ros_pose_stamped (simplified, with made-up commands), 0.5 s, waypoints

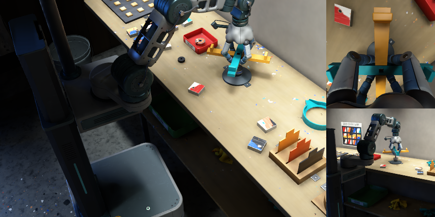R 573 -83 926, 0 0 -100, 100 7 0, 44, tips 0 -32 156, 32 0 157, 0 31 157, -31 0 157. Base. Camera -104 -1188 1961, 21 67 -71, 92 -38 -9
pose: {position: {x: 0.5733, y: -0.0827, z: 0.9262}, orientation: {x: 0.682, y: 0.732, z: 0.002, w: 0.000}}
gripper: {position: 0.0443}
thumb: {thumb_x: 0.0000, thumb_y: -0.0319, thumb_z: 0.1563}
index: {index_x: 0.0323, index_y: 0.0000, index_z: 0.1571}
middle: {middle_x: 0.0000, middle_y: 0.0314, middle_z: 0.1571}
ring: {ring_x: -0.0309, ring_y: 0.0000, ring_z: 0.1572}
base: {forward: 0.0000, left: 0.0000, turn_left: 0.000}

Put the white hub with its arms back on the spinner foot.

pose: {position: {x: 0.5737, y: -0.0826, z: 0.8996}, orientation: {x: 0.681, y: 0.732, z: 0.003, w: 0.001}}
gripper: {position: 0.0294}
thumb: {thumb_x: 0.0000, thumb_y: -0.0156, thumb_z: 0.1501}
index: {index_x: 0.0033, index_y: 0.0000, index_z: 0.1427}
middle: {middle_x: 0.0000, middle_y: 0.0026, middle_z: 0.1423}
ring: {ring_x: -0.0021, ring_y: 0.0000, ring_z: 0.1420}
